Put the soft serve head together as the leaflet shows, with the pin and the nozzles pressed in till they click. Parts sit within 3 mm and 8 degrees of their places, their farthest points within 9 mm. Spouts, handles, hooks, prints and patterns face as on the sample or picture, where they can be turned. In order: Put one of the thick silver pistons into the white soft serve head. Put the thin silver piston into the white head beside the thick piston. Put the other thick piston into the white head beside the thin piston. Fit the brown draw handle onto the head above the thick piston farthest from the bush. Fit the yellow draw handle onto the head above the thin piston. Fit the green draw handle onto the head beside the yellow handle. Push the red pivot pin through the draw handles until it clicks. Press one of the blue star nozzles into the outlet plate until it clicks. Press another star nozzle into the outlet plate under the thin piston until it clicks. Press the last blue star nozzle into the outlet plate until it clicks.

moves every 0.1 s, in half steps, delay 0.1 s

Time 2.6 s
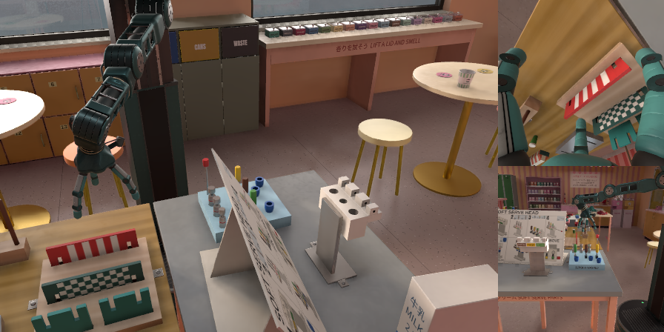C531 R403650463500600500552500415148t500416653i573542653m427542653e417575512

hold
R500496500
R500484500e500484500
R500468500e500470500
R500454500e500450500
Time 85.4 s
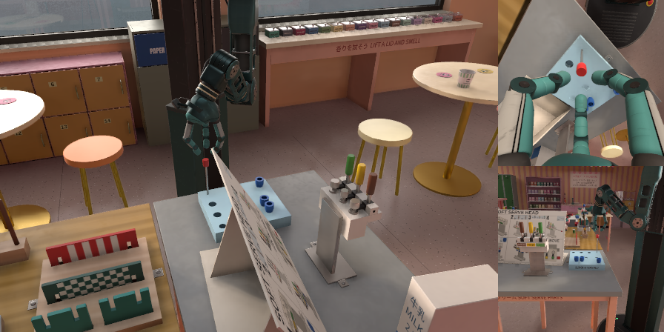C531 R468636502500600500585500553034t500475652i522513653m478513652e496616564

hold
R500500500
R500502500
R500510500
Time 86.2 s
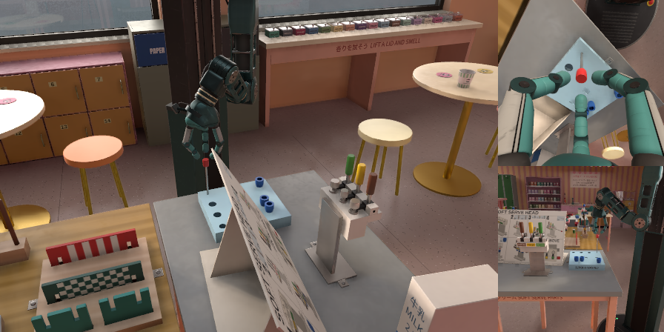C531 R468640502500600500585500552034t500475652i522513653m478513652e496616567

R502530502t500504500
R500516500t500504500i495497500m504498500
Rt500504500i495497500m504498500
Rt500504500i495497500m504498500
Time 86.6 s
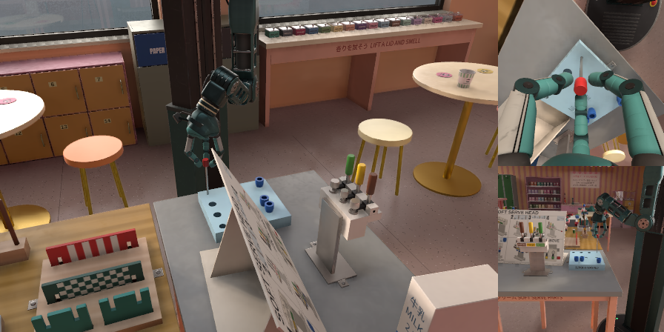C531 R468647502499600500585501552024t500479652i517510653m482510652e497616570

Rt500504500i495497499m504498500
Rt500504500i495497499m504498500
Rt500501500i498499499m501499499
Rt500508496i488493493m512493493
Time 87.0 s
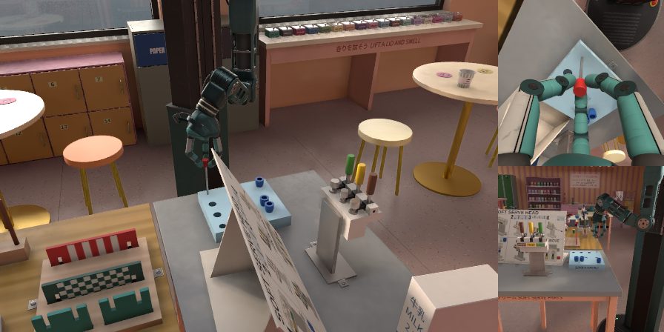C531 R468647502499600500585501552016t500483653i513507653m485509653e497616570

Rt500517491i478487485m522487486
Rt500522486i472484478m528484479
Rt500521487i473484479m527484480
R500498500
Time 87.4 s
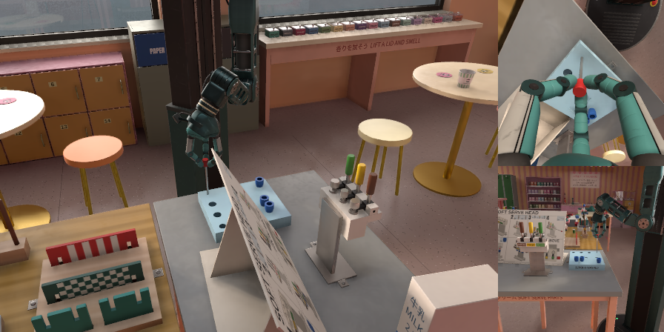C531 R468647502499600500585501552012t500485652i511506652m487508652e497616570

R500492500i474485480
R500482498
R504468499498500500500
R511456496496502501500
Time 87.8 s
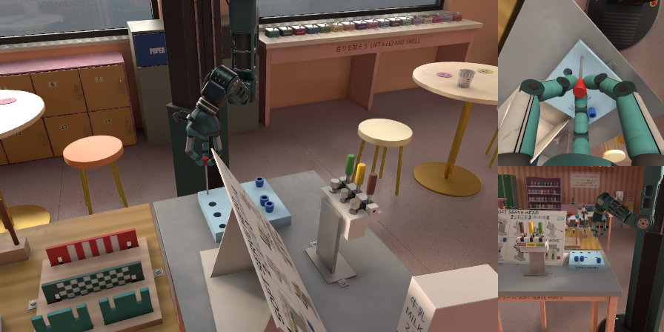C531 R468645502499600500585501552012t500485651i511506652m487507652e497616570

R528450494490504500500
R549452492484508501500
R573462493476512499500
R592472493470514496500
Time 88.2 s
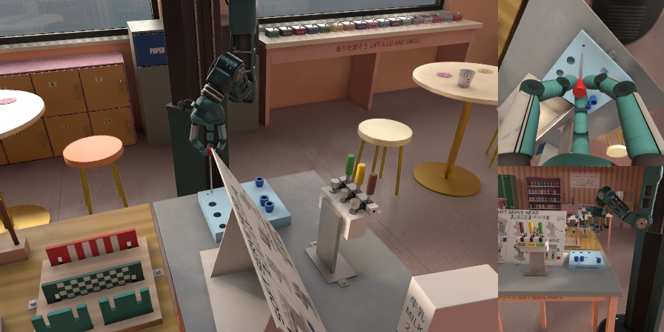C531 R473636501499600493587505549012t500485651i511506651m487508652e497616568

R600482493467514493500
R599488497465514490500
R595496498465512490500
R592500499464510488500
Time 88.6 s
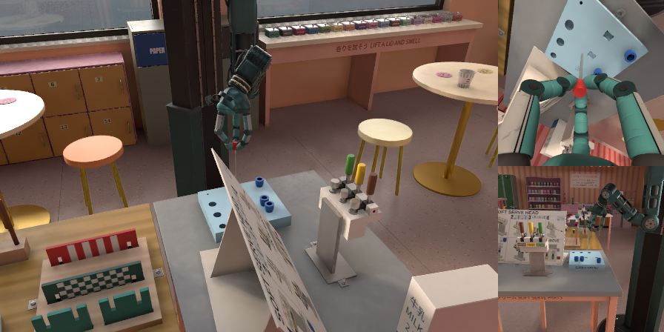C531 R493631499500596471591512539012t500485651i511506651m487508652e495615575

R586504500464508488500
R582506501464506486500
R580508501464504486500
R575508502464502486500
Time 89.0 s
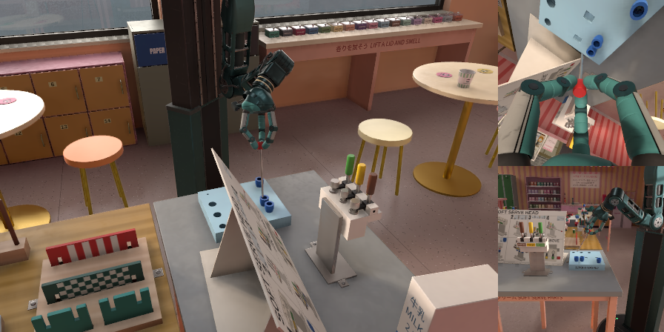C531 R510631498504585447595514529011t500485651i511506651m487508652e488614580

R571510503462500488500
R565510504462498486500
R561510503462496486500
R554510504462494486500
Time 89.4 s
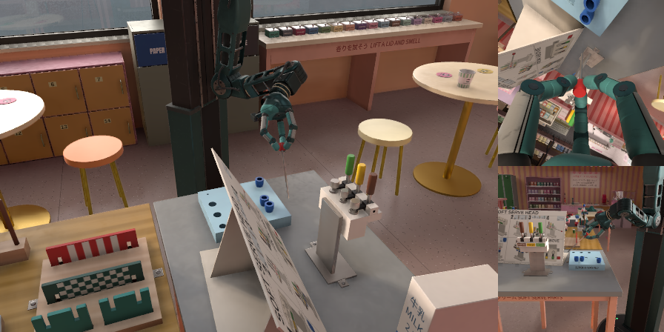C531 R525633498510567427596513525011t500485651i511506651m487508652e482614578

R550510505462494486500
R546510506463494484500
R540508507463492484500
R532508505463492484500
